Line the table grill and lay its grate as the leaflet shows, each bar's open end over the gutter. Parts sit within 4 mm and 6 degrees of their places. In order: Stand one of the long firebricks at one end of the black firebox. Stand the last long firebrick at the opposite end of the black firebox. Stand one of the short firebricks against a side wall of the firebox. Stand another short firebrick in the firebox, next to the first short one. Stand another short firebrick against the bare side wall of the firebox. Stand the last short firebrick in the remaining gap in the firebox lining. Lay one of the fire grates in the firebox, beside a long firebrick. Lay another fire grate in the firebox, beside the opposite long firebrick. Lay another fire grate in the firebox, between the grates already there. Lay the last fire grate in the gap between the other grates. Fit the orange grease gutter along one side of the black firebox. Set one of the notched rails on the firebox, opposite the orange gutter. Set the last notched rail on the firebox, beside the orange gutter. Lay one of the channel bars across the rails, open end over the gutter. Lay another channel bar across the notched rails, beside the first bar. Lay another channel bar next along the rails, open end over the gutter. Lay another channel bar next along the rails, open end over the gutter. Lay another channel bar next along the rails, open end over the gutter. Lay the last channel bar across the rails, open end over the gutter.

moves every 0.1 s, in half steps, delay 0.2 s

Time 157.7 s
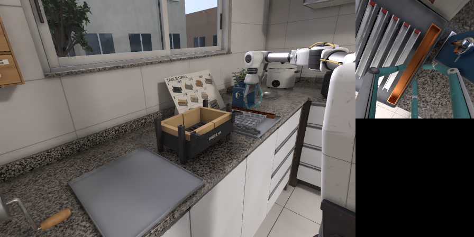C520 R608589532500600500571500570053t500467699i529517700m472516699e650514452

R501518496
R503512497
R503508500t500503500i497498500m502499500
R503510500t500508500i493496500m507496500
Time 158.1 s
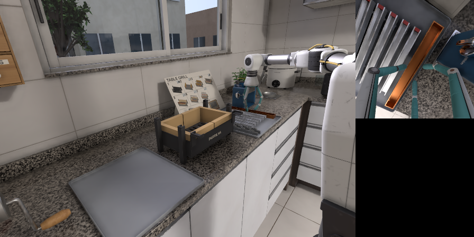C520 R608593532500600500571500570053t500467699i529517700m472516699e650515452

R503512500t500501500i498499500m502499500
R501510499t500505499i493496498m508496498
Rt500511496i485491495m515492495
Rt500521494i476486492m524486492
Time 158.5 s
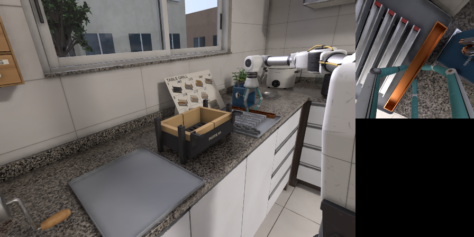C520 R608595533500600500571500570043t500470699i524514699m476514699e650517452

Rt500520495m518488494
Rt500522494i490486496m510487496
Rt500520495i498486498m504486497
R501496496i499485498m503485497
